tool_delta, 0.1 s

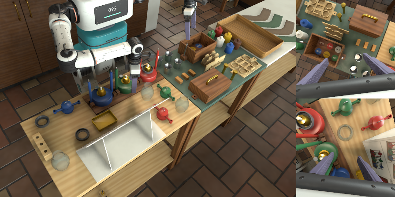R 11 937 893, 1 100 0, 13 0 -99, 86. L 348 830 1272, 24 97 -9, -36 0 -93, 128. Base. Camera 1059, 8 76 65, 100 -10 0

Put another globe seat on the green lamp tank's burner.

R458534507499499512499 L500500500500500500500 B500500500
